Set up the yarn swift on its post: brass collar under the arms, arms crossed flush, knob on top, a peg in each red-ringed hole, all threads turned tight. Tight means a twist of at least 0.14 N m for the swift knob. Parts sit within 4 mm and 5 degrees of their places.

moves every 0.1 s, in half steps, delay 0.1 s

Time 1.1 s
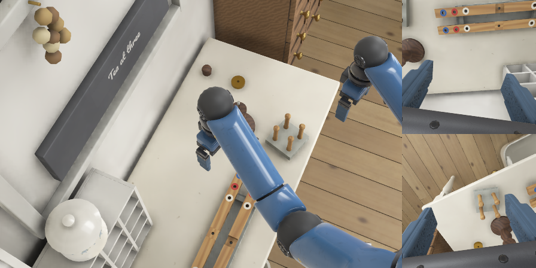C562 R586809434500600500435500424094e632775374 L498798396500600500435500424094e539758331

hold
R506502491501500502500
R515504479505500504500
R526508461506500505500
R540514439504500505500
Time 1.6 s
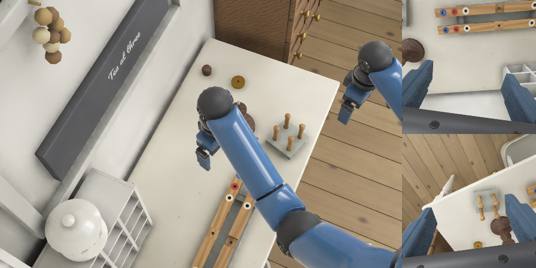C562 R588810431498600502435501424094e635776371 L497798396500600500435500424094e539758331

R547516429502500506500
R547516429505500506500
R539514442505500506500
R527510458502500503500
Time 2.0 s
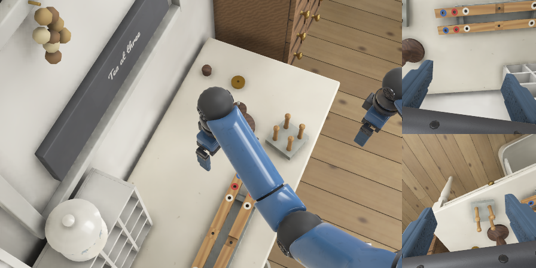C562 R598813416494600505435500424094e648774354 L498798396500600500435500424094e539758331

R514506478501500502500
hold
hold
hold
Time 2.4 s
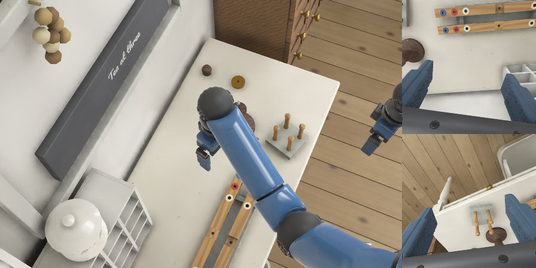C562 R600815412492599506435500424094e654772347 L498798396500600500435500424094e539758331

hold
B501498501
B504492503
B509483507
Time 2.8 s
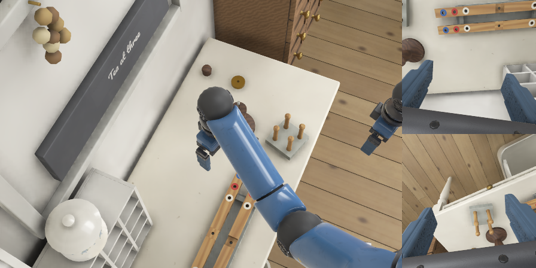C562 R600814412492599506435500424094e654772347 L497798396500600500435500424094e539758331

B514475510
B518468513
B522461515
B525455518
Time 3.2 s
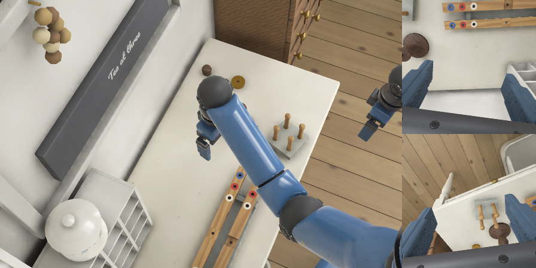C562 R599814424492599506438500421094e655772359 L497798405500600500438500422094e541758340

R501500502 B528450520
B530446522
B532444523
B533442524
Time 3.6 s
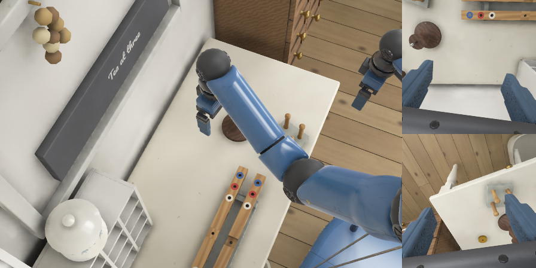C562 R597814449492599506443500418094e657772386 L497798423500600500443500418094e544758359

B533442524
B533441524
B533443523
B531445522
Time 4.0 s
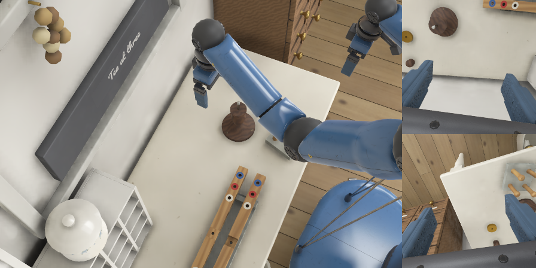C562 R592815477491600505449500414094e656772418 L494798444500600500449500414094e546758383

B528450520
B525454519
B523460517
B519466514
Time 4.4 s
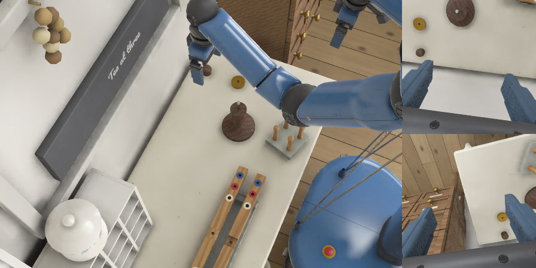C562 R587815500491600504455499411094e654772446 L490798461500600500455500411094e546758404

B515473511
B510481508
B506489505
hold
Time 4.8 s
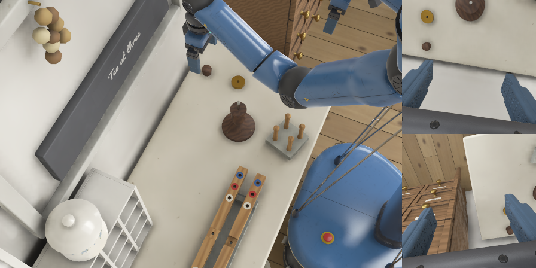C562 R583815511491600504458499409094e652772461 L488798469500600499457500409094e546758415

hold
hold
hold
hold
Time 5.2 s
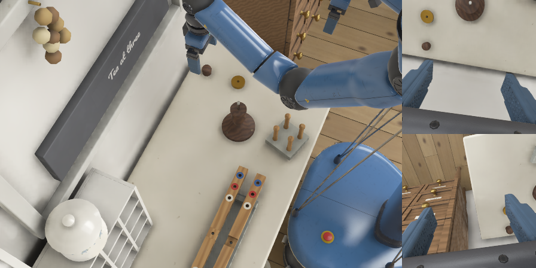C562 R583814510491599504458500409094e652772462 L488798468500600500458500409094e546758416

hold
R501502502 L501502502
R500508500e500508500 L500508500e500508500
R501520497e500522500 L501518497e500520500
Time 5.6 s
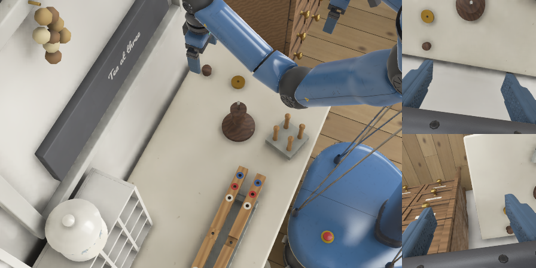C562 R583815511491600504458500409094e652772462 L488799469500600500458500409094e546758416

R501530497e500534500 L501532497e500534500
R500542500e500540500 L500542500e500540500
R498552501e502542499 L498552501e502542499
R500548500e502540499 L498548501e502542499
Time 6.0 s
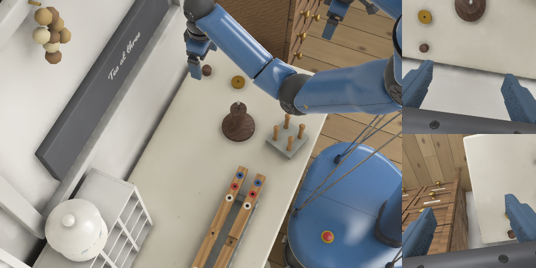C562 R583823511491600504458500409094e652778462 L488807469500600500458500409094e546764416

R500540500e500540500 L500540500e500540500
R500538500e500540500 L502536499e500540500
R500538500e500540500 L502538499e500540500
R500540500e500540500 L502540499e500540500
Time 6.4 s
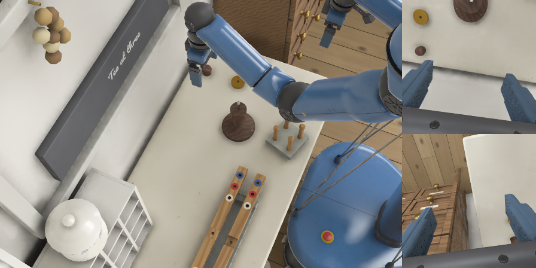C562 R583833511491600504458500409094e652787462 L488816469500600500458500409094e546773416

R500540500e500540500 L500540500e500540500
R500538500e500540500 L500540500e500540500
R500538500e500540500 L500538500e500540500
R500538500e500540500 L500538500e500540500
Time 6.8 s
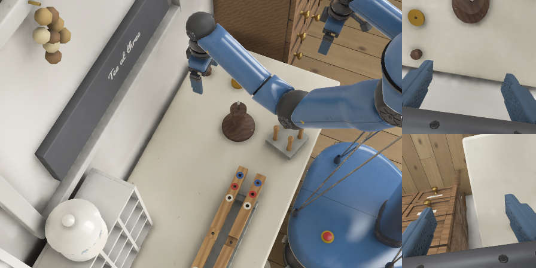C562 R583842511491600504458500409094e652796462 L488825469500600500458500409094e546782416

R502540499e500540500 L500538500e500540500
R502540499e500540500 L500540500e500540500
R500536500e500540500 L500536500e500540500
R500526500e498540501 L500528500e498538501
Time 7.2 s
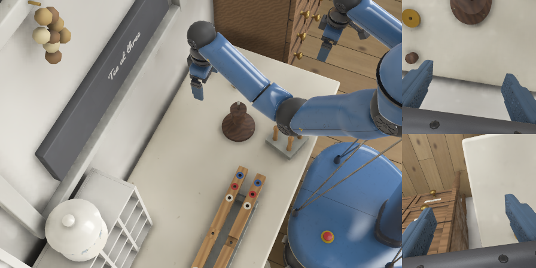C562 R583851511491600504458500409094e652805462 L488834469500600500458500409094e546791416

R500516500e498530501 L500516500e498526501
hold
R500500500
hold
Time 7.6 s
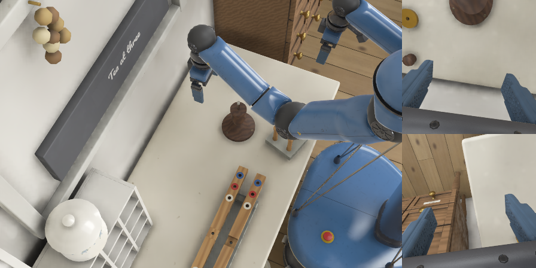C562 R583853511491599504458500409094e652811462 L488837469500600500458500409094e545797416

hold
hold
R478506498500498500474 L503500480501500502500
R451514495501496502500 L507498457501500504500
R422524493501494504500 L509496428505500509500
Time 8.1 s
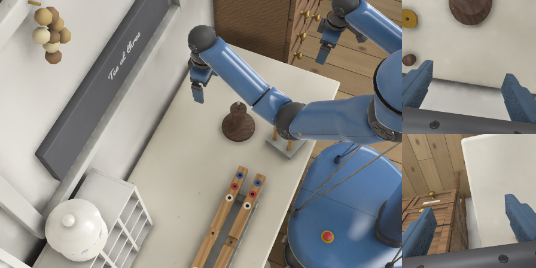C562 R581854511491600504458500409094e651811463 L488837467499600500458500409094e546798415

R400532491501492504500 L509494405507500512500
R386534488502490506500 L511496393508500514500
R382534487502490506500 L511496389508500514500
R380536488500490506500 L515496387504500511500
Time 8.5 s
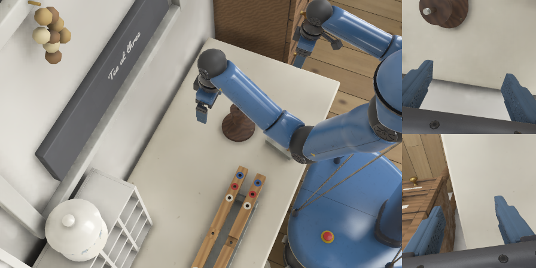C562 R561861509488599505464500407068e640814473 L491836448491599505458501409094e556807401

R381536490500492506500 L515494387501500508500
R382536489500492506500 L515494387501500508500
R382536489502490506500 L515496387501500508500
R389538491502490506500 L514496390503500507500
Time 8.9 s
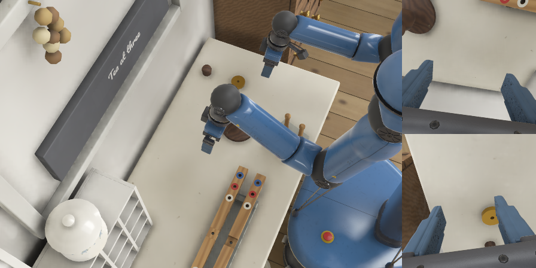C562 R535869506484599505470500405068e620814481 L494835423483598508457500410094e568813388

R403540492501492504500 L513494399502500506500
R431538494500494504500 L510496424501500504500
R463534497 L504498449
R485522499 L503500475499498503500
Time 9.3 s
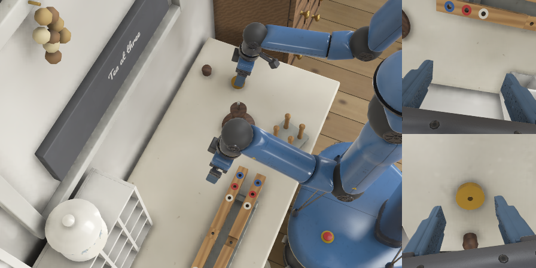C562 R514877504482598505476500403068e602810484 L497834402479597511457501410094e578814381

R496506501 L502500493
hold
hold
hold
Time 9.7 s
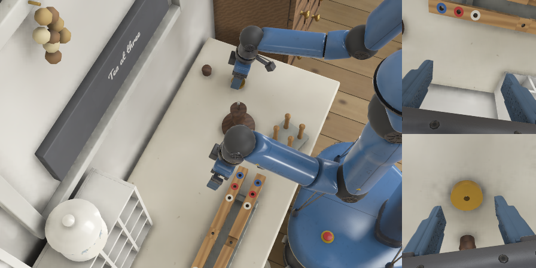C562 R512880504481598504476500403068e600809484 L497833399477597510458500409094e580814381

hold
hold
R501500497 L501500497
hold
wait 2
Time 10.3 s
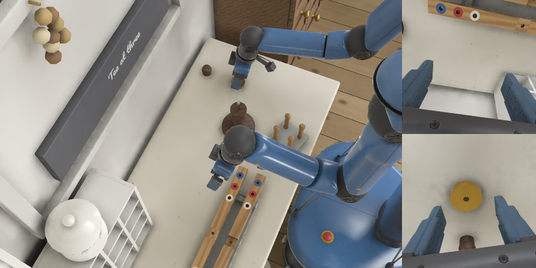C562 R512880504481598504476500403068e600809484 L497834399478597510458500409094e580814381

R499508503
R500518504
R501526502
R500528500
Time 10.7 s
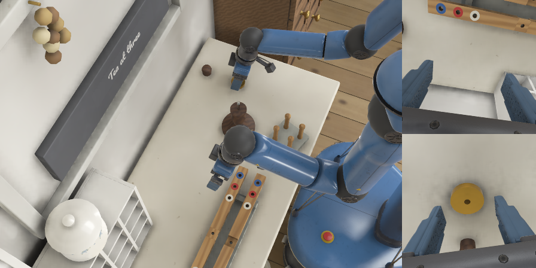C562 R512883504481598504476500403068e600809484 L497834399478597510458500409094e580814381

R500524500502500499500
R500516500
hold
hold
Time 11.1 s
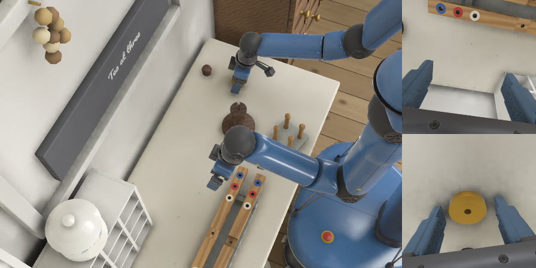C562 R512888504481598505476500403068e598808485 L497834399478597510458500409094e580814381

R500500500500500500467 L500498500
hold
hold
hold
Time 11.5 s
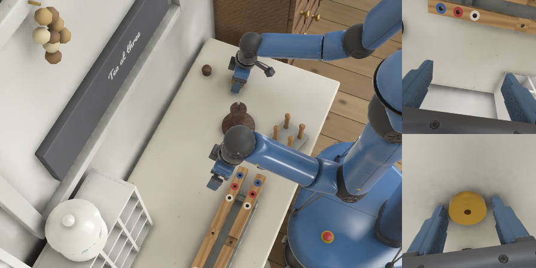C562 R512888504481598505476500403054e598808485 L497833399478597510458500409094e579814381

hold
hold
hold
hold
R502478499
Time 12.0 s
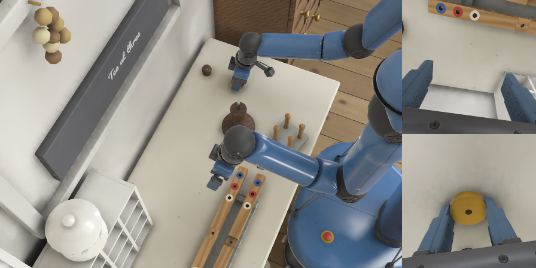C562 R512888504481598505476500403044e598808485 L497833399478597510458500409094e579814381

R502452499
R498430494
R497416486500498500500
R496408474500496500500
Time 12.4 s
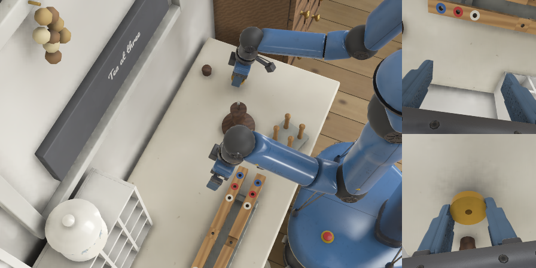C562 R512879504481598505476500403044e600809484 L497833399478597510458500409094e579814381

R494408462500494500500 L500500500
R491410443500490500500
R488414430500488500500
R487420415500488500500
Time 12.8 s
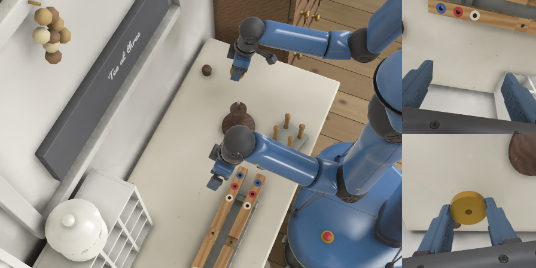C562 R511859495481598504481500402044e601809482 L497834399478597510458500409094e579814381

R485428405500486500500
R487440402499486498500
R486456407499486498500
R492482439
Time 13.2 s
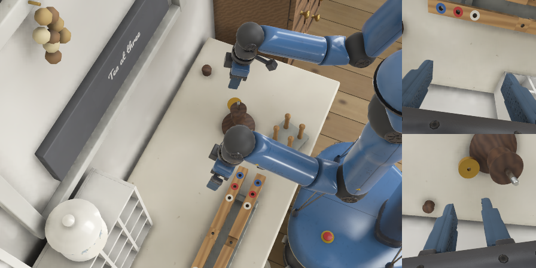C562 R508843475480598503491501400035e596808476 L497833399478597510458500409094e579814381

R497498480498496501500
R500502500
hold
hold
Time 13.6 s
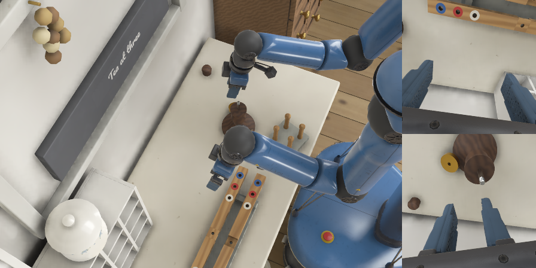C562 R507841468480598501495501400035e594807474 L497834399478597510458500409094e579814381

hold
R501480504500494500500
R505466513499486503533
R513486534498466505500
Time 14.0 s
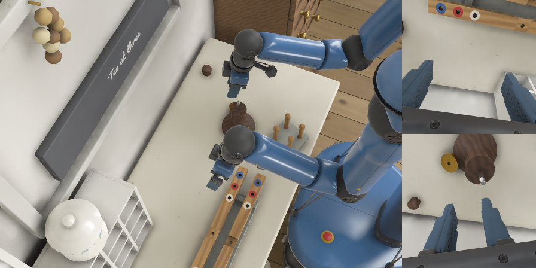C562 R507839468480598501497500400035e594807474 L497834399478597510458500409094e579814381

R521516554497446508500
R523538562495436510500
R525552559493434511500
R520560546493434511500
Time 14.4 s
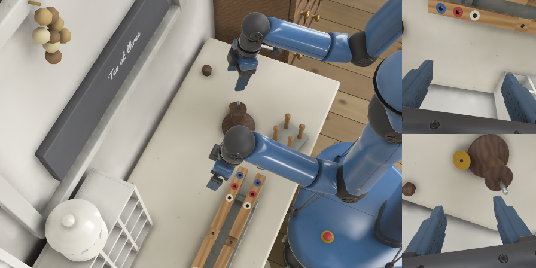C562 R511841478476597490532498405068e600809479 L497833399478597510458500409094e579814381

R512562532493434509500
R505560513493432509500
R499558498492432507500
R494560483491434505500
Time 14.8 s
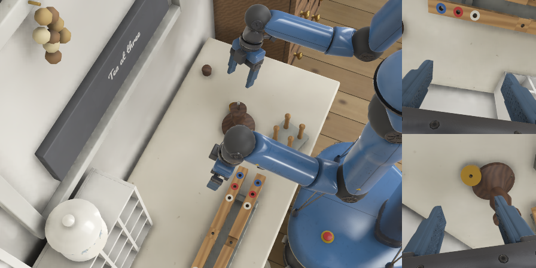C562 R514855485479594472575497433068e603810484 L497833399478597510458500409094e579814381

R488560473489434506500
R485562467489434506500
R485564467491440504500
R491556476494458502500
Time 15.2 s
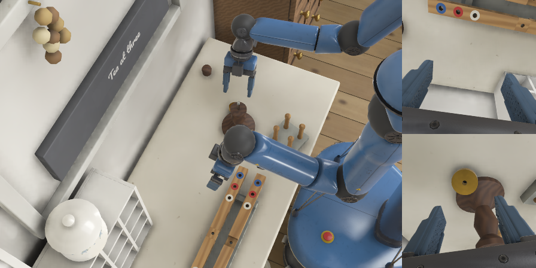C562 R511868480493590457598497479068e593806487 L497833399477597510458500409094e579814381

R497544486496476501500
R500526496
R500508500501498502500
hold
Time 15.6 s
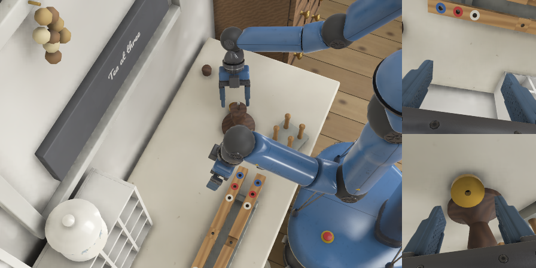C562 R510878476502588453600498500068e583800488 L497834399478597510458500409094e579814381

hold
hold
hold
hold
R501498502
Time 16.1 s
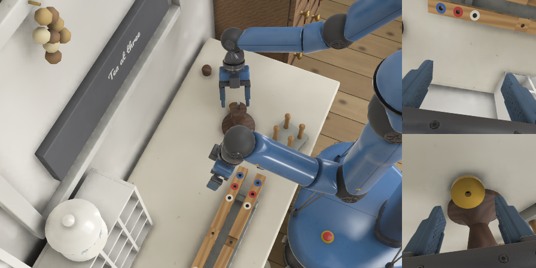C562 R510878477501589454600499500068e583800488 L497834399478597510458500409094e579814381

hold
hold
hold
R502504499497502503500
R503510501495502508500
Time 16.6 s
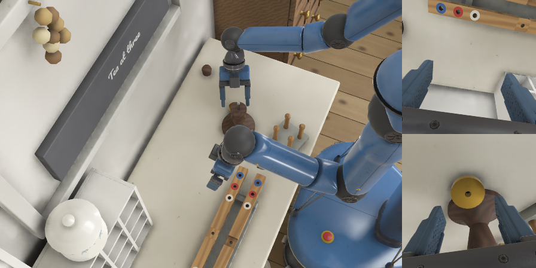C562 R510878477501589454600499500068e583800488 L497833399478597510458500409094e579814381

R503516501495502508500
R503520501496502506500
R502522499497500503500
R500520500499500503500
